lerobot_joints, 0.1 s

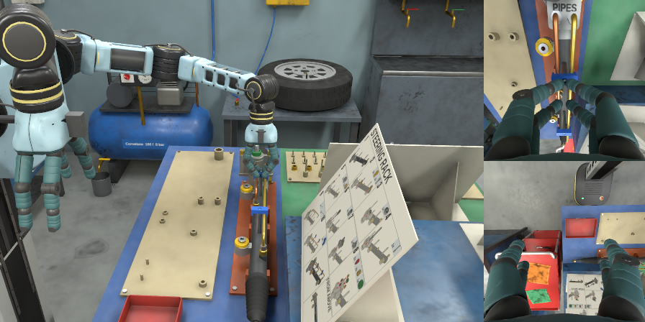R joints 29 120 -4 123 -53 97 116, 305 -363 411, 0 0 -100, 0 100 0, 112, tips 19 -66 131, 19 66 131, -19 66 131, -19 -66 131. L joints 75 32 -79 67 -95 82 34, 579 172 155, 1 -16 -99, 100 0 1, 1, tips 19 10 130, 19 -8 129, -19 -10 131, -19 10 131. Torso joints 865. Base. Camera 594 -893 757, -5 88 -47, 100 6 0
{"right_j1.pos": 29.2, "right_j2.pos": 120.2, "right_j3.pos": -4.4, "right_j4.pos": 123.1, "right_j5.pos": -52.6, "right_j6.pos": 96.9, "right_j7.pos": 116.3, "right_grip.pos": 100, "right_thumb_x.pos": 18.6, "right_thumb_y.pos": -65.8, "right_thumb_z.pos": 131.2, "right_index_x.pos": 18.6, "right_index_y.pos": 65.7, "right_index_z.pos": 131.2, "right_middle_x.pos": -18.6, "right_middle_y.pos": 65.7, "right_middle_z.pos": 131.2, "right_ring_x.pos": -18.6, "right_ring_y.pos": -65.7, "right_ring_z.pos": 131.2, "left_j1.pos": 75.4, "left_j2.pos": 31.7, "left_j3.pos": -79.2, "left_j4.pos": 66.7, "left_j5.pos": -95.1, "left_j6.pos": 82.0, "left_j7.pos": 33.5, "left_grip.pos": 1, "left_thumb_x.pos": 18.7, "left_thumb_y.pos": 9.6, "left_thumb_z.pos": 129.8, "left_index_x.pos": 18.6, "left_index_y.pos": -7.9, "left_index_z.pos": 129.0, "left_middle_x.pos": -18.6, "left_middle_y.pos": -10.0, "left_middle_z.pos": 131.0, "left_ring_x.pos": -18.6, "left_ring_y.pos": 10.0, "left_ring_z.pos": 130.8, "t1.pos": 865.3, "forward.pos": 0.0, "left.pos": 0.0, "turn_left.pos": 0.0}

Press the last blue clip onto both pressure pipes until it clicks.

{"right_j1.pos": 27.9, "right_j2.pos": 120.3, "right_j3.pos": -3.2, "right_j4.pos": 122.6, "right_j5.pos": -52.5, "right_j6.pos": 96.8, "right_j7.pos": 116.4, "right_grip.pos": 100, "right_thumb_x.pos": 18.6, "right_thumb_y.pos": -65.8, "right_thumb_z.pos": 131.2, "right_index_x.pos": 18.6, "right_index_y.pos": 65.7, "right_index_z.pos": 131.2, "right_middle_x.pos": -18.6, "right_middle_y.pos": 65.7, "right_middle_z.pos": 131.2, "right_ring_x.pos": -18.6, "right_ring_y.pos": -65.7, "right_ring_z.pos": 131.2, "left_j1.pos": 74.2, "left_j2.pos": 31.1, "left_j3.pos": -79.3, "left_j4.pos": 65.0, "left_j5.pos": -94.7, "left_j6.pos": 80.9, "left_j7.pos": 32.3, "left_grip.pos": 0, "left_thumb_x.pos": 18.7, "left_thumb_y.pos": 6.6, "left_thumb_z.pos": 128.8, "left_index_x.pos": 18.6, "left_index_y.pos": -3.9, "left_index_z.pos": 128.0, "left_middle_x.pos": -18.6, "left_middle_y.pos": -1.5, "left_middle_z.pos": 127.5, "left_ring_x.pos": -18.6, "left_ring_y.pos": 1.5, "left_ring_z.pos": 127.3, "t1.pos": 864.3, "forward.pos": 0.0, "left.pos": 0.1, "turn_left.pos": 0.0}
